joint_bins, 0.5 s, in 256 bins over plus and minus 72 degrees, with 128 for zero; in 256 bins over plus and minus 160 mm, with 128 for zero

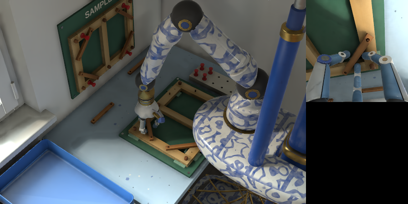R joints -27 38 -1 124 0 19 -20, 390 155 32, -1 -2 -100, 70 71 -2, 33, tips 0 -28 146, 18 12 145, -19 13 145. Torso joints 548. Base. Camera -299 1042 1352, 41 -55 -72, -80 -60 0

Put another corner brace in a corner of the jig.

129 123 127 121 130 140 131 65 128 129 128 129 128 128 128 128 128 128 128 128 128
